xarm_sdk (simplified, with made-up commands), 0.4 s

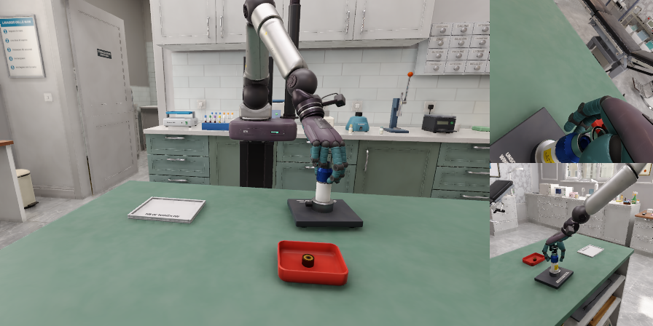R 603 213 950, -1 -2 -100, 90 44 -2, 44, tips 15 17 124, 24 76 125, 6 77 125, -10 41 66, -22 39 59. Camera 1222 88 1131, -96 -11 -25, -11 99 1
arm.set_servo_cartesian([602.6, 212.5, 950.5, -178.8, 0.5, 115.9])
arm.set_gripper_position(391)
arm.move_thumb(14.6, 17.3, 124.3)
arm.move_index(24.1, 76.3, 125.4)
arm.move_middle(6.1, 76.5, 125.4)
arm.move_ring(-10.1, 40.7, 65.5)
arm.move_little(-21.5, 39.2, 59.4)

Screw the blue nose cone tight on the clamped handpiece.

arm.set_servo_cartesian([606.3, 211.8, 956.2, -179.9, -0.1, 161.7])
arm.set_gripper_position(389)
arm.move_thumb(14.7, 17.3, 124.3)
arm.move_index(23.7, 76.8, 125.4)
arm.move_middle(6.1, 77.2, 125.4)
arm.move_ring(-10.1, 40.6, 65.2)
arm.move_little(-21.1, 38.9, 59.2)
